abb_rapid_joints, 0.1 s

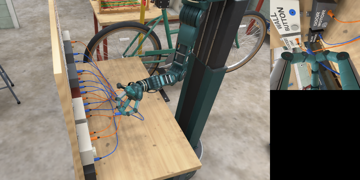R joints -27 -1 116 133 22 74, 546 224 191, 76 50 -42, -60 29 -75, 1, tips 0 -6 133, 9 5 137, -9 5 137. Torso joints 726. Base. Camera 796 858 938, -33 -67 -66, -91 41 5
MoveAbsJ [-27.4,-1.4,115.9,132.7,21.7,74.4], vmax, fine, tool0;
g_MoveTo 0.8;
Set_thumb [0.0,-6.1,133.5];
Set_index [8.6,5.0,137.4];
Set_middle [-8.7,5.0,137.4];
Set_torso [726.2];
Set_base [0.0,0.0,0.0];

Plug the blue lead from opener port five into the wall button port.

MoveAbsJ [-24.5,5.3,114.9,141.1,32.1,69.1], vmax, fine, tool0;
g_MoveTo 0.0;
Set_thumb [0.0,-1.4,129.9];
Set_index [-6.4,-3.0,125.2];
Set_middle [6.2,-2.9,125.2];
Set_base [-0.1,0.0,0.0];
